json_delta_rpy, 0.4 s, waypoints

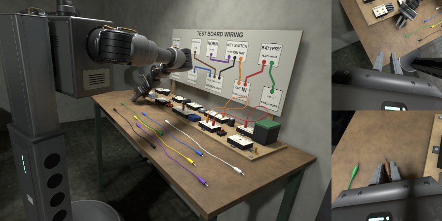R 532 93 19, -7 69 -72, 100 10 0, 20. L 468 348 273, 26 -46 -85, -87 -50 0, 20. Base. Camera -444 -828 415, 78 53 -33, 58 -81 6

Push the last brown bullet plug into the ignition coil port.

{"right": {"position": {"x": -1.4, "y": -0.3, "z": -1.9}, "rotation": {"roll": 0.0, "pitch": 0.0, "yaw": -0.1}, "grip": 0.00}, "left": {"position": {"x": 0.1, "y": -0.1, "z": 0.0}, "rotation": {"roll": 0.0, "pitch": 0.1, "yaw": 0.1}}}
